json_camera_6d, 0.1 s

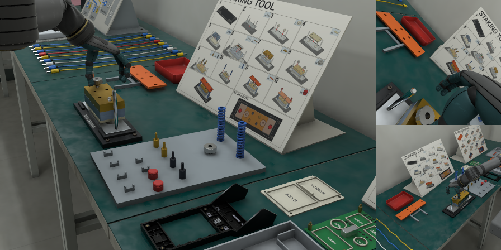R -190 -108 1041, 0 91 42, 90 -19 40, 64, tips 8 0 104, 18 76 105, 3 77 105. Base. Camera 434, 1 -91 -42
{"arm": {"position": [-0.190, -0.108, 1.041], "rotation": [-0.445, -0.379, 0.812, 0.896, -0.188, 0.403], "gripper": 0.064, "thumb": [0.008, 0.000, 0.104], "index": [0.018, 0.076, 0.105], "middle": [0.003, 0.077, 0.105]}, "base": [0.000, 0.000, 0.000]}

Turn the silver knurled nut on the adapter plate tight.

{"arm": {"position": [-0.191, -0.114, 1.054], "rotation": [-0.444, -0.379, 0.812, 0.896, -0.186, 0.403], "gripper": 0.063, "thumb": [0.014, 0.002, 0.105], "index": [0.018, 0.076, 0.105], "middle": [0.003, 0.077, 0.105]}, "base": [0.000, 0.000, 0.000]}
